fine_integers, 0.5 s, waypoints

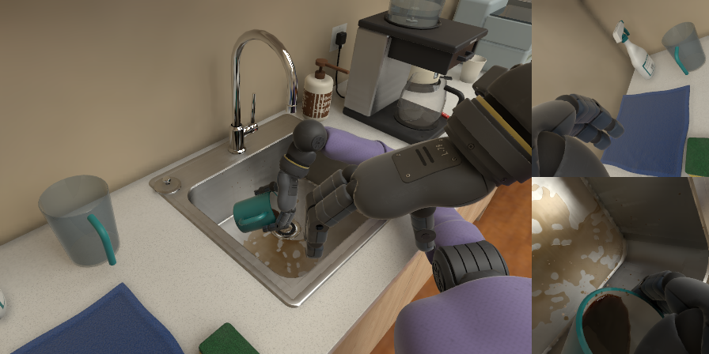R 493 -476 193, 73 -19 -66, -29 78 -55, 71, tips 17 1 106, 26 88 106, 7 87 106. L 406 -80 537, 0 0 -100, -100 0 0, 83, tips 17 11 104, 26 -92 107, 7 -92 107. Camera 509 146 789, -2 -78 -63, -100 0 3
49279,-47642,19291,-6543,22586,-5427,7121,1653,69,10570,2632,8753,10608,718,8747,10609,40650,-8037,53742,22202,-22226,-37,8260,1675,1078,10424,2632,-9177,10656,718,-9177,10656

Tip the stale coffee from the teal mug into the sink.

49482,-48095,19526,-6095,22675,-5816,5671,1920,4103,10003,2632,5645,10329,718,6939,10630,40644,-8019,53735,22199,-22228,-9,8260,1675,1078,10424,2632,-9177,10656,718,-9177,10656
